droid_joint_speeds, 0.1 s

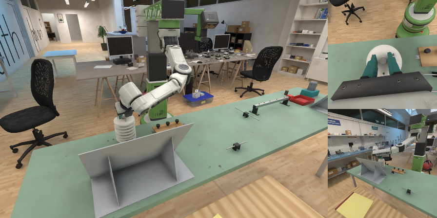R joints -1 71 87 58 -111 -95 -73, 709 -359 186, -62 -18 -77, -28 96 0, 30. Torso joints 508. Base. Camera 1511 -353 616, -86 23 -45, 26 97 0

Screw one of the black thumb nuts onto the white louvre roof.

[-0.01, 0.05, -0.04, 0.05, -0.02, -0.04, -0.06, 0.62, 0.001, 0.000, 0.000, 0.00]
